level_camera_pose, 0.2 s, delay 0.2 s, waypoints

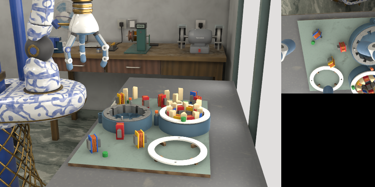R -172 231 1029, 0 100 1, 67 -1 74, 97, tips 0 -60 147, 47 27 147, -47 27 147. Base. Camera 528, 0 31 95, 100 1 0
R457558507500600501567499574097t500500500i500500500m500500500 B500500500

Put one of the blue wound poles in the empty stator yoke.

R461580498501600500587499549064t500513500i483490500m517490500
